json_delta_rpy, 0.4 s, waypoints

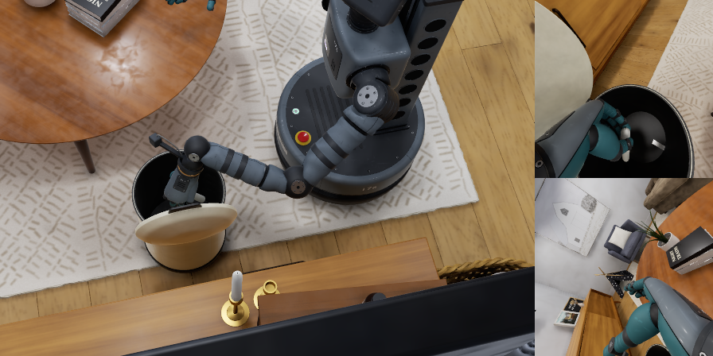R 447 -118 755, 66 75 4, 74 -63 -24, 96, tips 15 -12 123, 21 106 124, 4 106 125, -13 107 122, -28 104 102. L 558 183 370, -2 -37 -93, -56 -77 32, 10, tips 15 -34 124, 21 -58 125, 4 -60 125, -12 -54 122, -27 -56 109. Camera 587 965 2254, -13 -37 -92, -97 22 5

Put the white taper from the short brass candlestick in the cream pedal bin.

{"right": {"position": {"x": 0.2, "y": 0.1, "z": -0.5}}, "left": {"position": {"x": -0.7, "y": -2.9, "z": -147.0}, "grip": 0.00, "thumb": {"thumb_x": 0.3, "thumb_y": -18.7, "thumb_z": -6.3}, "index": {"index_x": -0.7, "index_y": 11.1, "index_z": -4.0}, "middle": {"middle_x": 0.7, "middle_y": 9.4, "middle_z": -4.5}, "ring": {"ring_x": 0.0, "ring_y": 0.4, "ring_z": 0.0}, "little": {"little_x": 0.2, "little_y": -0.8, "little_z": 0.0}}}
